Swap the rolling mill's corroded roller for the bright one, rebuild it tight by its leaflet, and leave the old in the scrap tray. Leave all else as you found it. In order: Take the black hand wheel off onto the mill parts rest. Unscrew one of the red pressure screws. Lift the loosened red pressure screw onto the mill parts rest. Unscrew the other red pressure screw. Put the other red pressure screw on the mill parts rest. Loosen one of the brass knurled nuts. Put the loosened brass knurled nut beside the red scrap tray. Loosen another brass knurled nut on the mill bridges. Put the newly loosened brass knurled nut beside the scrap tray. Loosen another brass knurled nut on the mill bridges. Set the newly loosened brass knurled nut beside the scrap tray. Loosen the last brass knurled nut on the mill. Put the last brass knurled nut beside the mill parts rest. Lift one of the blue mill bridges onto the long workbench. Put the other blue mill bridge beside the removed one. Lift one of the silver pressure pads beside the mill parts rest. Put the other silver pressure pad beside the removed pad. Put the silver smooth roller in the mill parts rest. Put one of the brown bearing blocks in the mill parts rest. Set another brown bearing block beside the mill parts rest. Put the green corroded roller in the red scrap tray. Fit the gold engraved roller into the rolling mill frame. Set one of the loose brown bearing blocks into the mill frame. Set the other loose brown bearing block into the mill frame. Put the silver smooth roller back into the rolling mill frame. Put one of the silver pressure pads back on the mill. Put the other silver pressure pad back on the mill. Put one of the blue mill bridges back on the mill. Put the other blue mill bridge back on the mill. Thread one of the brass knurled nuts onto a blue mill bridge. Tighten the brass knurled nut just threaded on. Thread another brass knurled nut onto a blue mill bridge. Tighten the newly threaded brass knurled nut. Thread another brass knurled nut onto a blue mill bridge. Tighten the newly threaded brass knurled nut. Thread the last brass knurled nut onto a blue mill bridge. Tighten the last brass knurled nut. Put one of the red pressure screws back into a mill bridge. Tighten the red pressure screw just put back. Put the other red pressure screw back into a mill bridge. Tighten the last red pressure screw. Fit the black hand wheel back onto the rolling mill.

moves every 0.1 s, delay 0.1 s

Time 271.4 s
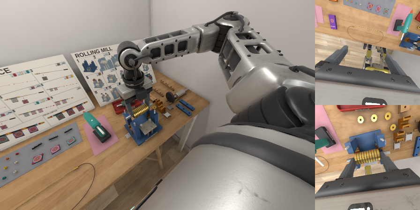C546 R481589321500600500576500565071e550524338 L412535252500600500576500565110e391499185 E460546

R500521500e497506501
R500521499e497507501
R500521499
R500516500
R501511500
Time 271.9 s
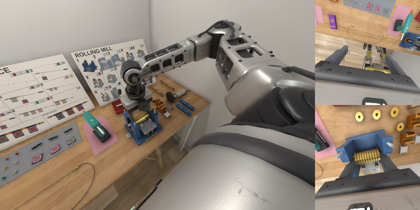C546 R481602321500600500576500565071e549529339 L412535252500600500576500565110e391499185 E460546

R500509500
R500508500
R500504500
hold
hold
